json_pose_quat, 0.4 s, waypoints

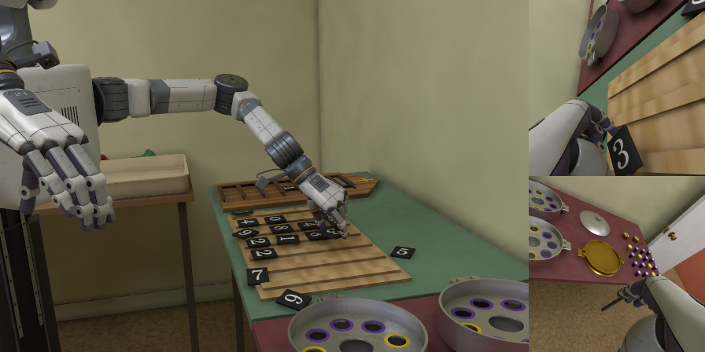R 516 -353 323, 0 0 -100, 100 0 0, 96, tips 15 -12 123, 21 106 124, 4 106 125, -13 107 122, -28 104 102. L 607 334 61, 16 31 -94, -89 45 -1, 34, tips 15 -13 124, 16 -80 125, 6 -44 69, -10 -40 61, -21 -40 55. Base. Camera 959 -744 488, -43 87 -25, 90 43 -5
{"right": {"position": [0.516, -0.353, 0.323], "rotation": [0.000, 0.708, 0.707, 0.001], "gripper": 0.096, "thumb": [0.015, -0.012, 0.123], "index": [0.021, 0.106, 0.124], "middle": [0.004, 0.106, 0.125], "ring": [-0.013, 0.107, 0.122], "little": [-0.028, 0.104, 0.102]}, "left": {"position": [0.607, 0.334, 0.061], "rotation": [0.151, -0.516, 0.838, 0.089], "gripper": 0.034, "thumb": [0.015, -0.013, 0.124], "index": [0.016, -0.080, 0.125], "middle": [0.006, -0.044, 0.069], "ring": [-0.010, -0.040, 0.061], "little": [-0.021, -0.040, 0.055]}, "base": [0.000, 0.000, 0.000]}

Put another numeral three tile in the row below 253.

{"right": {"position": [0.516, -0.352, 0.323], "rotation": [0.000, 0.708, 0.706, 0.000]}, "left": {"position": [0.537, 0.439, 0.062], "rotation": [0.135, -0.642, 0.746, 0.113], "gripper": 0.019, "thumb": [0.016, -0.020, 0.123], "index": [0.016, -0.073, 0.125], "middle": [0.006, -0.044, 0.065], "ring": [-0.009, -0.041, 0.058], "little": [-0.021, -0.040, 0.053]}}
